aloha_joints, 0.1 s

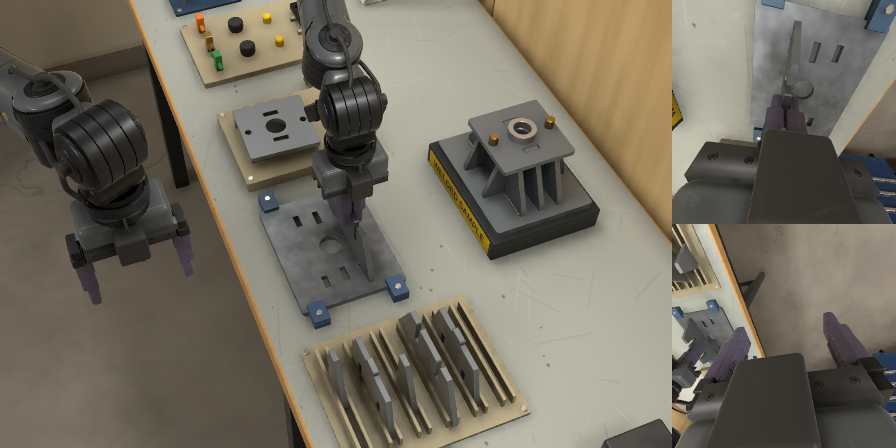R joints -6 4 -25 112 3 -105 23, 355 -102 246, 0 0 -100, 0 -100 0, 94. L joints -30 2 -9 101 7 -70 2, 220 208 64, 0 0 -100, 0 -100 0, 8. Torso joints 746. Base. Camera 990 -113 1070, -59 23 -78, 37 93 -1
[-0.530, 0.043, -0.156, 1.757, 0.120, -1.227, 0.041, 0.08, -0.106, 0.063, -0.443, 1.953, 0.045, -1.831, 0.404, 1.00, 0.746, 0.000, 0.000, 0.000]

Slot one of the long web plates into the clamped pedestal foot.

[-0.536, 0.037, -0.143, 1.760, 0.110, -1.217, 0.036, 0.23, -0.106, 0.063, -0.443, 1.953, 0.045, -1.831, 0.404, 1.00, 0.745, 0.000, 0.000, 0.000]
